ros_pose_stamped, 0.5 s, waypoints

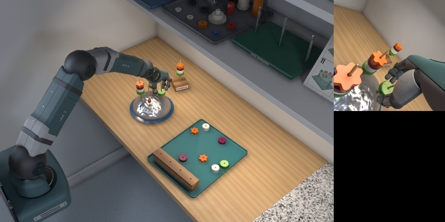R 707 223 118, 2 1 -100, 95 30 2, 39, tips 15 20 124, 21 73 125, 4 74 126. Camera -37 -920 1316, 40 59 -70, 82 -57 -1
pose: {position: {x: 0.7069, y: 0.2230, z: 0.1180}, orientation: {x: 0.590, y: 0.808, z: 0.008, w: 0.006}}
gripper: {position: 0.0390}
thumb: {thumb_x: 0.0146, thumb_y: 0.0195, thumb_z: 0.1244}
index: {index_x: 0.0214, index_y: 0.0729, index_z: 0.1253}
middle: {middle_x: 0.0038, middle_y: 0.0740, middle_z: 0.1256}

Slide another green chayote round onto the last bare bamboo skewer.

pose: {position: {x: 0.7072, y: 0.2101, z: 0.1881}, orientation: {x: 0.591, y: 0.806, z: 0.007, w: 0.008}}
gripper: {position: 0.0392}
thumb: {thumb_x: 0.0147, thumb_y: 0.0184, thumb_z: 0.1244}
index: {index_x: 0.0214, index_y: 0.0731, index_z: 0.1252}
middle: {middle_x: 0.0038, middle_y: 0.0742, middle_z: 0.1256}
